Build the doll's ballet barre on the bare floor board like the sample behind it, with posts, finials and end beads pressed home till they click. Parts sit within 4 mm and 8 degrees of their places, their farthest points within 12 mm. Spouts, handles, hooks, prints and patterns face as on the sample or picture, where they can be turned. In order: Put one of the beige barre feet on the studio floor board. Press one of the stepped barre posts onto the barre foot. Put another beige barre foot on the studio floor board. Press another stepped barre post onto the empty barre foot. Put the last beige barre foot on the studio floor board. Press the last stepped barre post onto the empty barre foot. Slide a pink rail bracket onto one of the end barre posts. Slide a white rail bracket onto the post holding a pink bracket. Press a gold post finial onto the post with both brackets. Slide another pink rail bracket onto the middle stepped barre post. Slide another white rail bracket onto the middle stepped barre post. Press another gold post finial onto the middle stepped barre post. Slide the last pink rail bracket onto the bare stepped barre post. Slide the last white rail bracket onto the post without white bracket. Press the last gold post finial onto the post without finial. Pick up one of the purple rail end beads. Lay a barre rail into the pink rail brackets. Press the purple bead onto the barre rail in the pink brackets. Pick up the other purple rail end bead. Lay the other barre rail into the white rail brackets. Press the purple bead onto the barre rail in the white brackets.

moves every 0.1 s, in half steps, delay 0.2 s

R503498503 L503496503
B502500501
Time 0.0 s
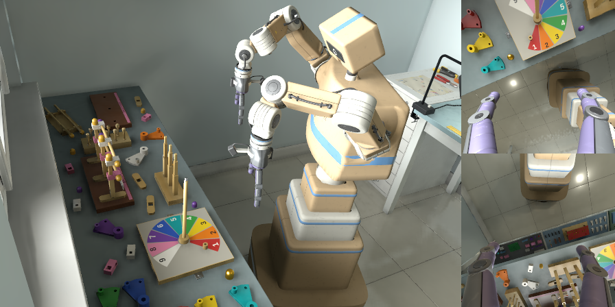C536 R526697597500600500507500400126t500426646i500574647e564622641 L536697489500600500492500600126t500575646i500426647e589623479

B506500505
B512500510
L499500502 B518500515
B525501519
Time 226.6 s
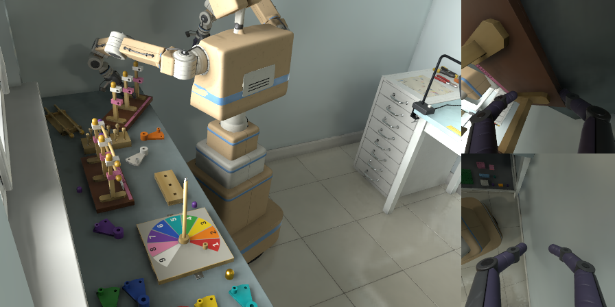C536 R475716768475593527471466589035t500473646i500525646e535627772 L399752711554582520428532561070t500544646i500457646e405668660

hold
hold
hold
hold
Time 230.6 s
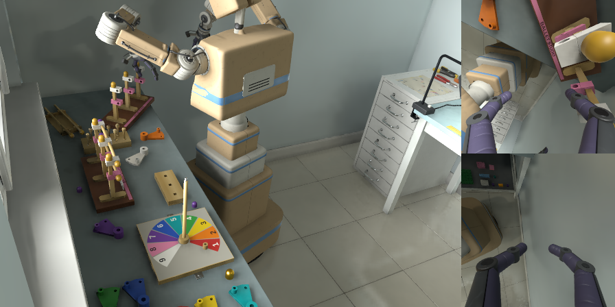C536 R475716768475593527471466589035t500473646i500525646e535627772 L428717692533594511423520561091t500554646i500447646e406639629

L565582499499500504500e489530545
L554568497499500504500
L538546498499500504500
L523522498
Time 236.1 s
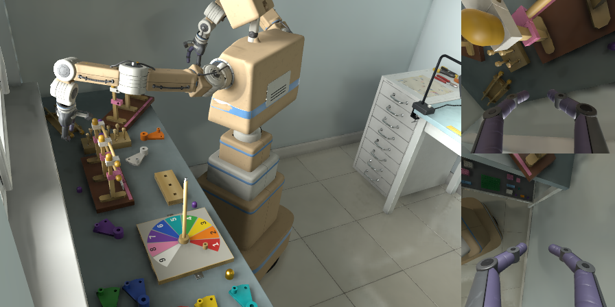C536 R472716736470593522453466581035t500473646i500525646e530627752 L372724576484594531500531405030t500524646i500477646e437655564

L527538416483492499500
L535536425484500497500
L540538432484504495500
L542538449485506493500e506524487
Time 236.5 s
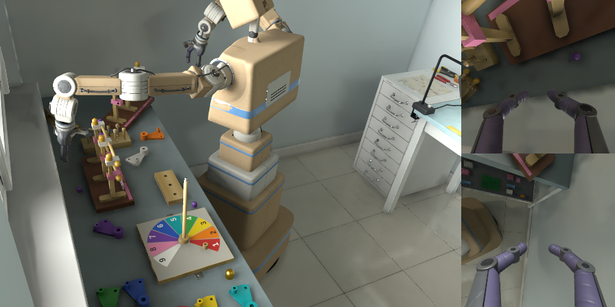C536 R472716736470593522453466581035t500473646i500525646e530627752 L376734554483597519510521403030t500524646i500477646e439661559

L543536463484504492500e513526484
L542534477485504490500
L533526491489502491500
L521514499
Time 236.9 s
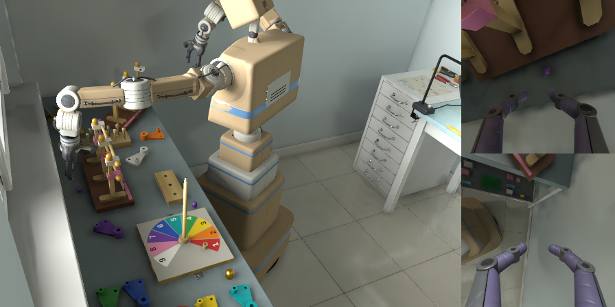C536 R472716736470593522453466581035t500473646i500525646e530627752 L384743543489599508508509401030t500524646i500477646e442666555

L512500502498500499500
hold
L503496503
hold
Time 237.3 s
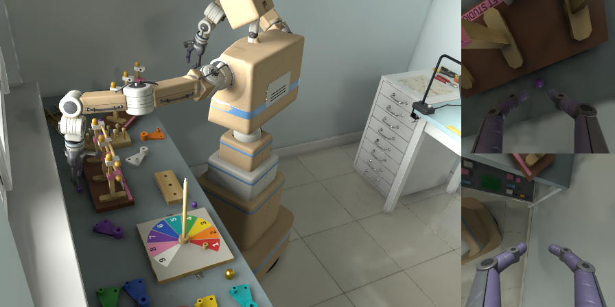C536 R472716736470593522453466581035t500473646i500525646e530627752 L388746542492600505507505400030t500524646i500477646e443667553

hold
hold
hold
L507494501
L509494502
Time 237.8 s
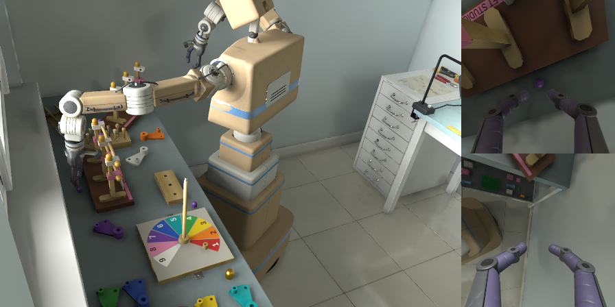C536 R472716736470593522453466581035t500473646i500525646e530627752 L387746543492600505507505400030t500524646i500477646e443667553

L506494502500500500500
hold
L504496501
hold
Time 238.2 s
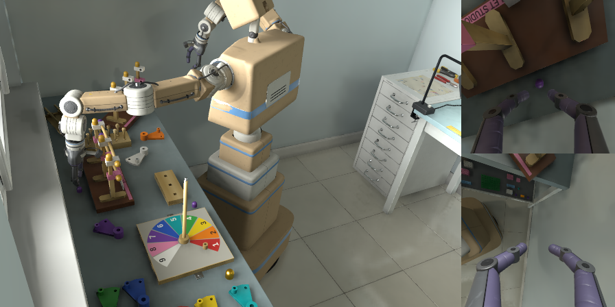C536 R472716736470593522453466581035t500473646i500525646e530627752 L388746543493600505507505400030t500524646i500477646e443667553

L506504499
L505518497
L505530497
L503536500
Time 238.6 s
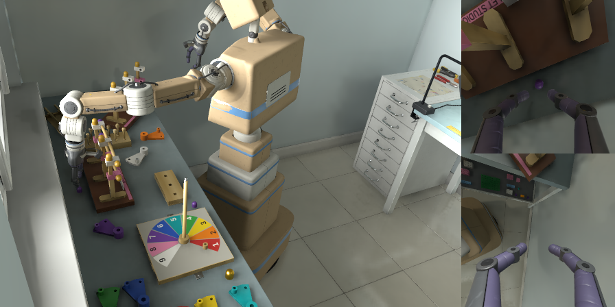C536 R472716736470593522453466581035t500473646i500525646e530627752 L388747542493600505507505400030t500524646i500477646e443667553

L502532501500500500500
L503524500
L504512501t500495500i500505500
L504502501
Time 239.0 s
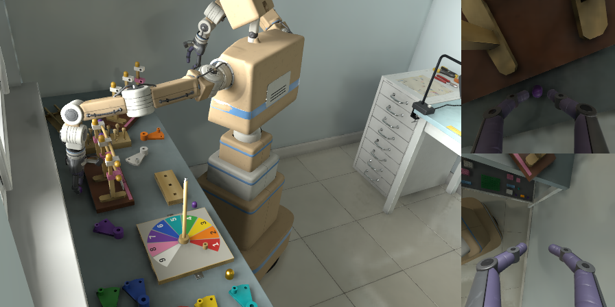C536 R472716736470593522453466581035t500473646i500525646e530627752 L388755542493600505507505400030t500524646i500477646e443669554

Lt500495500
Lt500498500i500502500
L503496503t500493498i500509497
Lt500498500i500503500
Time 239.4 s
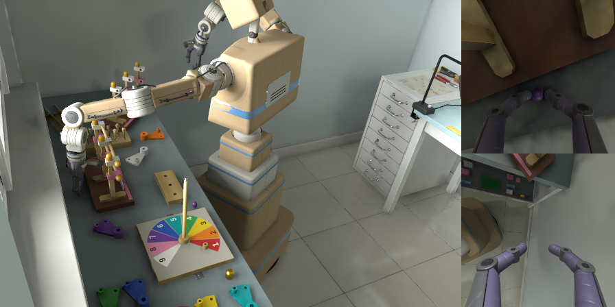C536 R472716736470593522453466581035t500473646i500525646e530627752 L388757542493600505507505400020t500519646i500482646e442670554

Lt500493498i500509497
Lt500489496i500516494
Lt500487494i500518492
Lt500489496i500516494
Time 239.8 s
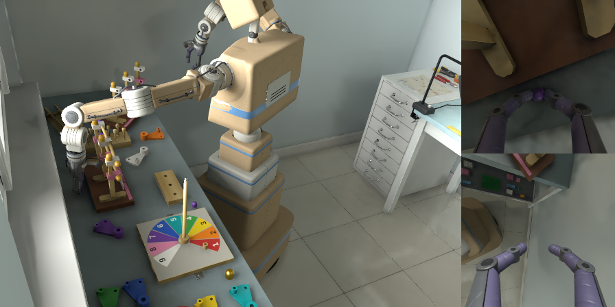C536 R472716736470593522453466581035t500473646i500525646e530627752 L388757542493600505507505400015t500516646i500484646e442670554

Lt500491497i500513495
Lt500493498i500512496
Li500511496
Lt500494498i500509497
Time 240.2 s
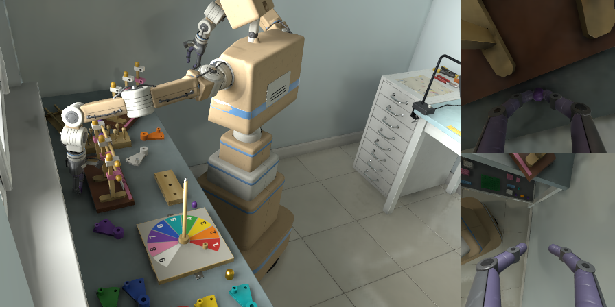C536 R472716736470593522453466581035t500473646i500525646e530627752 L388757542493600505507505400013t500515646i500485646e442670554

L504490501t500495498i500508497
L504476501i500506498
L503464503500506500500t500496498
L499460507502516501500t500496499i500505499
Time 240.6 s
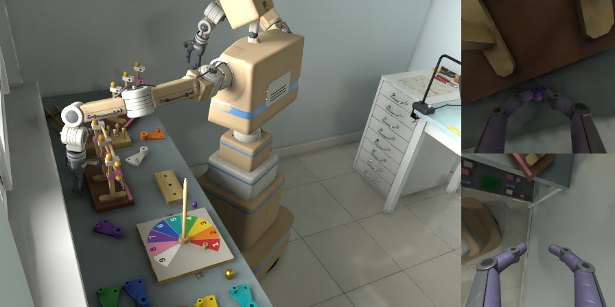C536 R472716736470593522453466581035t500473646i500525646e530627752 L388755542493600505507505400014t500515646i500485646e443669554

L495460516502526501500
L493464525502536504500i500507498
L489466535505542507500i500506498
L483466546506544508500t500497499i500505498
